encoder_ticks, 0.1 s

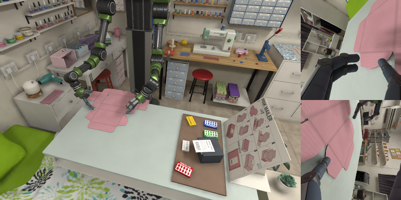R joints 10 26 65 31 -82 -76, 701 -140 379, 42 86 -31, 13 28 95, 126, tips 0 -56 150, 12 104 128, -12 104 128. L joints 5 20 77 33 -82 -28, 726 133 397, 77 -56 -31, -46 -14 -87, 45, tips 0 70 145, 12 8 133, -12 8 133. Torso joints 617. Base. Camera 1513 447 1156, -76 -15 -63, -21 98 2
2157,2345,2786,2402,1116,1186,126,0,-56,150,12,104,128,-12,104,128,2109,2270,2928,2428,1120,1725,45,0,70,145,12,8,133,-12,8,133,617,0,0,2048

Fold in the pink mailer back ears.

2178,2349,2767,2444,1107,1133,126,0,-62,146,12,104,128,-12,104,128,2115,2181,3042,2503,1035,1794,44,0,69,146,12,8,133,-12,8,133,617,0,0,2048
